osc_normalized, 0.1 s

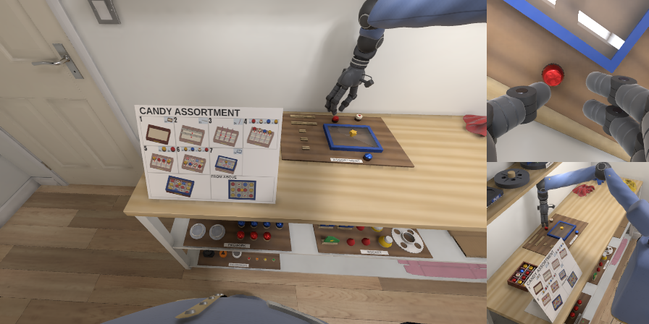R 923 -331 84, -5 7 -100, -52 85 9, 33, tips 0 -29 177, 15 27 178, -15 27 178. Base. Camera 135 3 554, 66 8 -75, 11 -99 0

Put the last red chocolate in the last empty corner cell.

[0.014, -0.028, -0.027, 0.000, -0.005, -0.024, 0.56, 0.000, 0.000, 0.000, 0.000, 0.000, 0.000, 0.000, 0.000, 0.000, 0.000, 0.000, 0.000]
